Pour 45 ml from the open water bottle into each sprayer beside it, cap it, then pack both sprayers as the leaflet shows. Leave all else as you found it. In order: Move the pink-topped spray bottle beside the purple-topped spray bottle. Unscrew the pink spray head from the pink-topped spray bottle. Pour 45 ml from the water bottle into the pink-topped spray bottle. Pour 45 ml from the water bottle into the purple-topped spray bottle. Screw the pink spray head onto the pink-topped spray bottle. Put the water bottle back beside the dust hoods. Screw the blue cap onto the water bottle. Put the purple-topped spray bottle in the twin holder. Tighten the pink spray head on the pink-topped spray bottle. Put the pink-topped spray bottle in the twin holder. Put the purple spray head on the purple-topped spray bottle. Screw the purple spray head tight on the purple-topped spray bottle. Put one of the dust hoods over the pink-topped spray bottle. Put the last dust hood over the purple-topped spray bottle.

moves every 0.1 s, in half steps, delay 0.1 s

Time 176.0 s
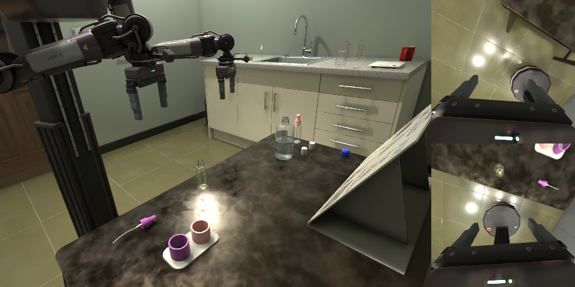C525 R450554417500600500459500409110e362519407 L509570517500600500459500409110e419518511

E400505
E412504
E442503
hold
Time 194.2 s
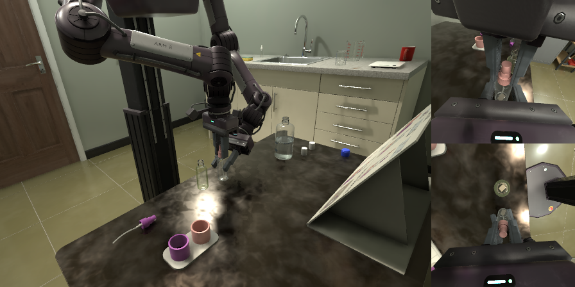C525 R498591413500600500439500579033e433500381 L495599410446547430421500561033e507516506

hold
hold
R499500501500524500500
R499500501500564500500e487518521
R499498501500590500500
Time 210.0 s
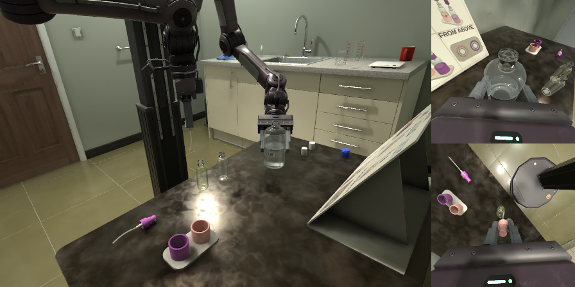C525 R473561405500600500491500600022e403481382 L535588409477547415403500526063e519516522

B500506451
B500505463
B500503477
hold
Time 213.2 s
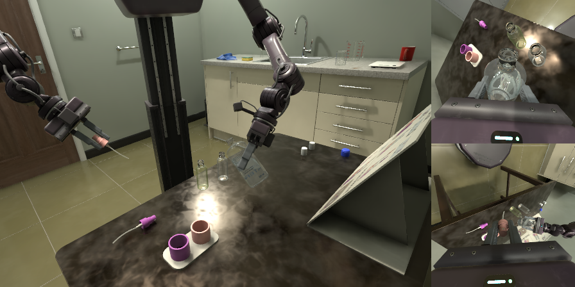C525 R418569400569572505552446566022e340452419 L511593395452579461519552583063e547508490

L492500500494528477500
L494502498494524477500
L494500498492518479500
L496500501487512481500
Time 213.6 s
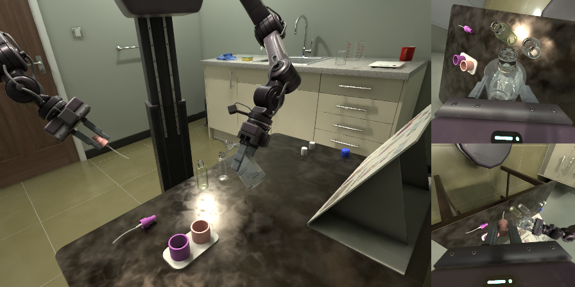C525 R418569400569572505552446566022e340452419 L509593394460585467544550575063e548507487

L499502502482506484500
L501502502481502486500
L504500501481500486500
L501500502483500489500
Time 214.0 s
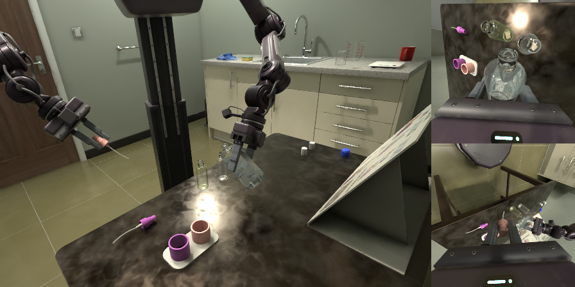C525 R418569400569572505552446566022e340452419 L509594394468585457553553566063e549507493

L501500502488500492500
L501500502493500496500
R501498502
L499498502498500499500
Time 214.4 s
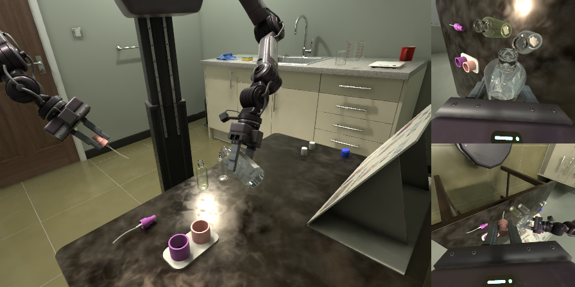C525 R418569400569572505552446566022e340452419 L509595394473583451556555562063e549507496

hold
hold
hold
hold
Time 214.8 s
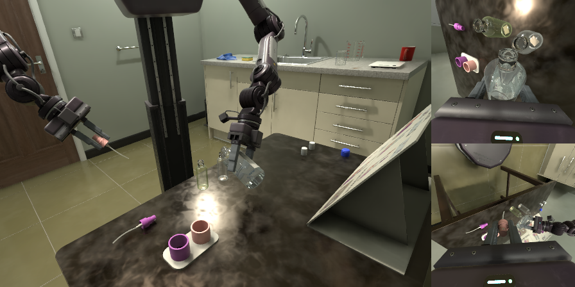C525 R418569400569572505552446566022e340452419 L509595394473583451556555562063e549507496

L501498502
R501500504
hold
hold
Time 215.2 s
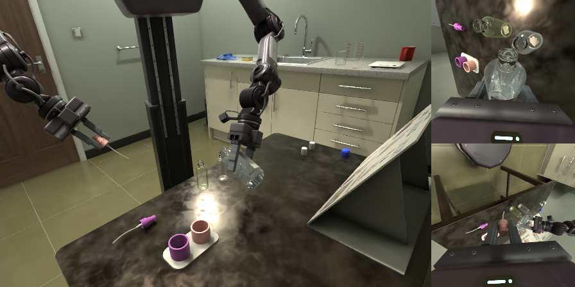C525 R418569400569572505552446566022e340452419 L509595394473583451556555562063e549507496

R501498502
hold
hold
hold
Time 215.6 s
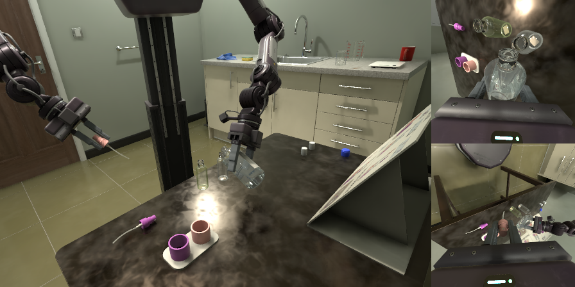C525 R418569400569572505552446566022e340452419 L509595394473583451556555562063e549507496

hold
hold
L501496502495500496500
L501494502492500493500
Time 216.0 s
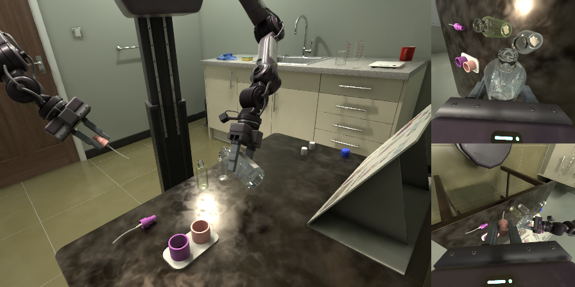C525 R419569400569572505552446566022e340452419 L509595394473583450557555561063e549507496

L501492504490500493500
L501492502490500493500
L504492501492500493500
L504492501492500493500
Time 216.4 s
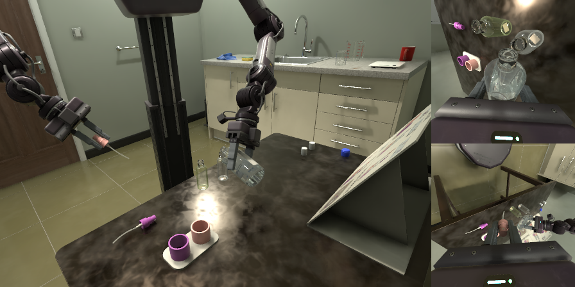C525 R419569400569572505552446566022e340452419 L509593394478580445560556557063e549507499

L502490501490500493500
L499490502491500495500
L501490502493500496500
L502492501493500496500
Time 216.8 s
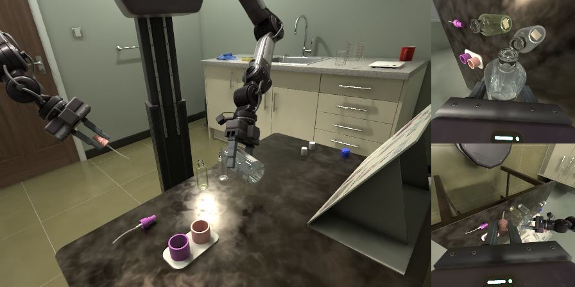C525 R418569400569572505552446566022e340452419 L509592394481578440562557554063e550507501

L501494502495500496500
L501494502495500496500
L501494502495500496500
L501494502495500496500
